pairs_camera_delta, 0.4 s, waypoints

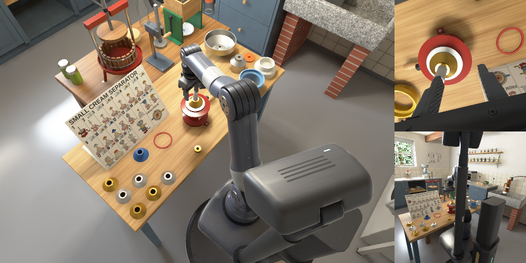R -25 -165 1157, -2 51 86, -66 64 -40, 54. Base. Camera 1155, 1 -51 -86

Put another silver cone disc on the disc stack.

position x=-45 y=+141 z=-11 rotation rx=-0.1 ry=+0.0 rz=+0.0 | base forward=+0 left=+0 turn_left=+0.0
